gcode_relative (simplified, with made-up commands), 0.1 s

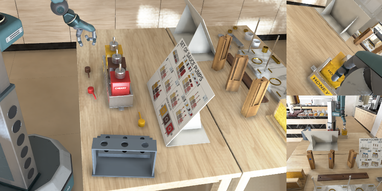R 303 -321 971, 1 0 -100, 56 -83 0, 27, tips 15 17 124, 15 76 126, 6 43 74. Base. Camera -873 -885 1723, 75 16 -64, 27 -96 7

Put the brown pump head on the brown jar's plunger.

G91 G1 X-0.7 Y1.7 Z-21.6 A0.0 B0.0 C0.0 S27.0
